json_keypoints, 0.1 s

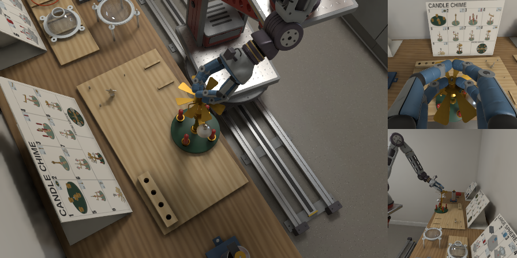R 520 -483 268, 9 -85 -52, -99 -11 1, 0, tips 18 -7 146, 18 7 146, -18 12 147, -18 -15 146. Base. Camera 928 -747 1143, -34 22 -92, 39 92 7
{"arm": {"points": [508.5, -381.4, 330.6, 529.8, -482.0, 268.0, 510.0, -484.3, 268.1], "thumb": [18.2, -6.5, 145.7], "index": [18.4, 6.7, 145.7], "middle": [-18.4, 12.3, 146.9], "ring": [-18.4, -14.9, 146.5]}, "base": [0.0, 0.0, 0.000]}

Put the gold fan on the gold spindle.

{"arm": {"points": [508.5, -381.4, 325.6, 530.1, -482.0, 263.0, 509.7, -484.3, 263.1], "thumb": [18.2, -5.2, 144.9], "index": [18.4, 3.5, 144.9], "middle": [-18.4, 6.1, 144.8], "ring": [-18.4, -9.7, 144.7]}, "base": [-0.1, 0.0, 0.000]}
